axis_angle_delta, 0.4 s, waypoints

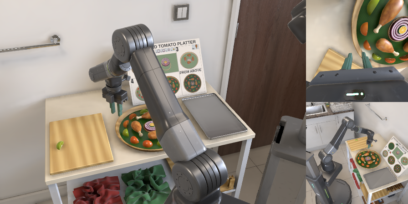R 584 -319 71, 0 0 -100, -100 6 0, 29. Base. Camera -109 560 866, 41 -72 -56, -87 -49 -1

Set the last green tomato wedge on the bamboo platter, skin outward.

position: 5.5 11.6 0.0; rotation: 0.00 0.00 1.00 11.5; gripper: 3.5
base: 0.0 0.0 0.0
